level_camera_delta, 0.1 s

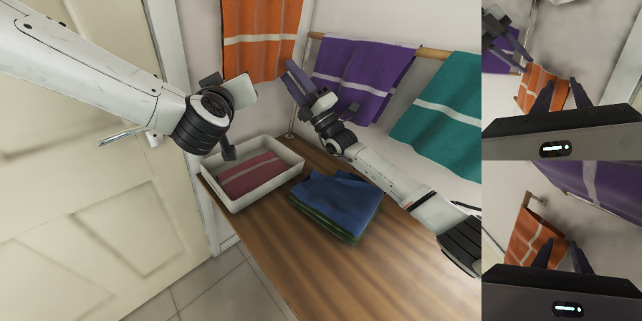R 139 164 578, -51 -50 70, -1 82 58, 44. L -19 161 461, 13 14 98, -90 43 6, 44. Base. Head 0 42. Camera 467, 0 67 74, 100 0 0

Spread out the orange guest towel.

R499502502 L500500500 B500500500 E499500
